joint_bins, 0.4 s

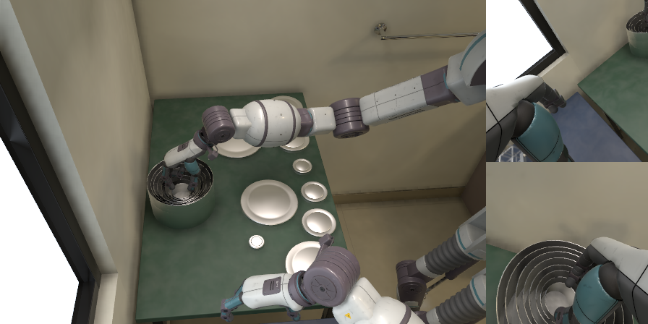R joints 57 19 -32 78 26 -69 30, 876 -122 90, 1 16 -99, 100 0 1, 22, tips 22 29 153, 23 88 154, 9 54 92. L joints 31 52 -12 127 40 -86 35, 599 325 213, 1 -1 -100, -100 1 -1, 119, tips 21 14 152, 30 -130 154, 5 -130 155. Torso joints 525. Base. Camera 607 755 1141, 6 -69 -72, -100 -9 0

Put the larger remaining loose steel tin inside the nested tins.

130 128 129 130 129 124 128 57 128 128 128 128 128 129 128 128 129 128 128 128 128 128 128 128 255 128 128 128 128 128 128 128 128 128 128 128 128 128
